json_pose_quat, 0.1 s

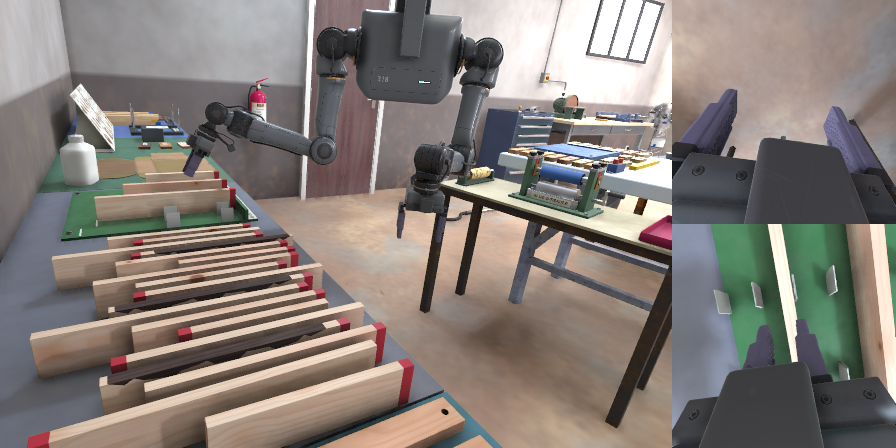R 236 -676 155, 24 -40 -88, -85 -52 1, 26. L 460 53 96, 0 0 -100, 0 -100 0, 94. Base. Camera 1475 -131 489, -93 -4 -35, -7 99 7
{"right": {"position": [0.236, -0.676, 0.155], "rotation": [0.121, 0.847, -0.474, 0.209], "gripper": 0.026}, "left": {"position": [0.460, 0.053, 0.096], "rotation": [0.000, -1.000, 0.000, 0.000], "gripper": 0.094}, "base": [0.000, 0.000, 0.000]}

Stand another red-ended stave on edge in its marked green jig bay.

{"right": {"position": [0.284, -0.657, 0.156], "rotation": [0.119, 0.847, -0.473, 0.212]}}
